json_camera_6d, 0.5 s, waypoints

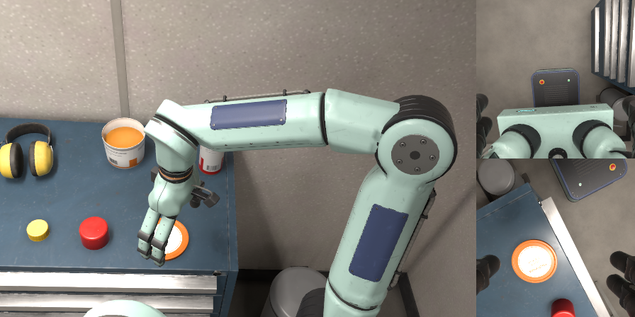R -128 138 965, -11 66 75, -47 63 -62, 130, tips 0 -78 176, 15 75 178, -15 75 178. L -118 336 546, -12 65 75, -4 -76 65, 152, tips 0 92 177, 15 -91 178, -15 -91 178. Camera 1000, 12 -65 -75
{"right": {"position": [-0.128, 0.138, 0.965], "rotation": [0.875, 0.419, -0.241, -0.471, 0.626, -0.621], "gripper": 0.130, "thumb": [0.000, -0.078, 0.176], "index": [0.015, 0.075, 0.178], "middle": [-0.015, 0.075, 0.178]}, "left": {"position": [-0.118, 0.336, 0.546], "rotation": [-0.993, -0.047, -0.113, -0.038, -0.757, 0.653], "gripper": 0.152, "thumb": [0.000, 0.092, 0.177], "index": [0.015, -0.091, 0.178], "middle": [-0.015, -0.091, 0.178]}}

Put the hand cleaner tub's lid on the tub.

{"right": {"position": [-0.170, 0.157, 1.080], "rotation": [0.672, 0.608, -0.422, -0.730, 0.449, -0.515], "gripper": 0.127, "thumb": [0.000, -0.076, 0.177], "index": [0.015, 0.074, 0.178], "middle": [-0.015, 0.074, 0.178]}, "left": {"position": [-0.118, 0.335, 0.546], "rotation": [-0.993, -0.047, -0.112, -0.038, -0.756, 0.653], "gripper": 0.152, "thumb": [0.000, 0.092, 0.177], "index": [0.015, -0.091, 0.178], "middle": [-0.015, -0.091, 0.178]}}
